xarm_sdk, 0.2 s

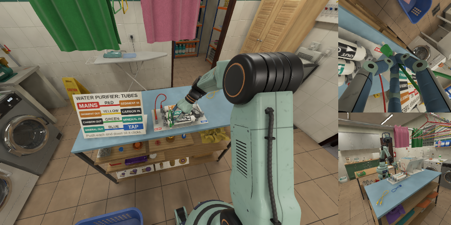R 479 76 164, -12 57 -81, -21 79 58, 0, tips 0 -3 147, 8 3 148, -7 4 148. Base. Head -12 46. Camera 50 194 686, 68 -14 -72, -20 -98 0
arm.set_servo_cartesian([479.2, 75.8, 163.7, 144.6, 1.5, -166.0])
arm.set_gripper_position(0)
arm.move_thumb(0.0, -3.2, 146.8)
arm.move_index(8.2, 2.9, 148.4)
arm.move_middle(-7.1, 4.1, 148.2)
base.move(0.0, 0.0, 0.0)
head.move(-11.5, 45.8)

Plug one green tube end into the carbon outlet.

arm.set_servo_cartesian([525.1, 95.4, 154.1, 141.9, 1.6, -168.5])
arm.set_gripper_position(104)
arm.move_thumb(0.0, 14.1, 136.3)
arm.move_index(-15.4, -8.9, 131.6)
arm.move_middle(16.2, -9.3, 131.3)
base.move(0.2, -0.1, 0.0)
